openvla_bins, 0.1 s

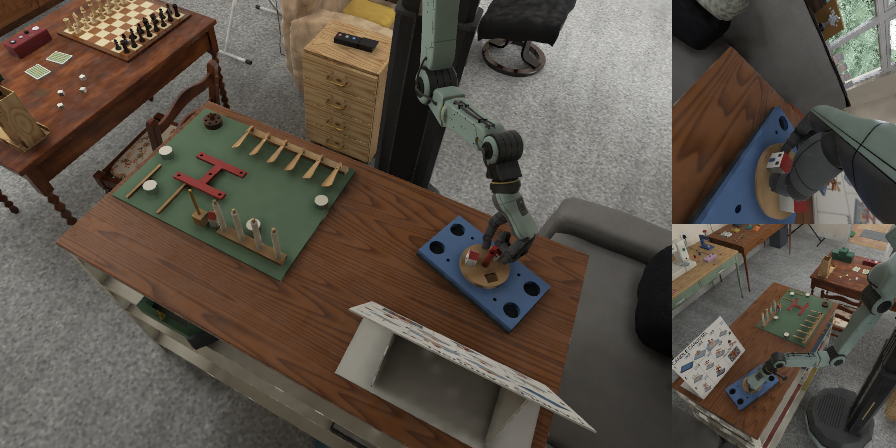R 399 68 1063, -30 73 61, 67 62 -41, 22, tips 19 28 148, 20 84 150, 8 53 85, -13 48 79. Base. Camera 1851, 2 -57 -82

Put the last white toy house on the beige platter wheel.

128 128 127 128 128 128 49 128 128 128 128 128 128 129 128 129 128 128 128 128 128 128
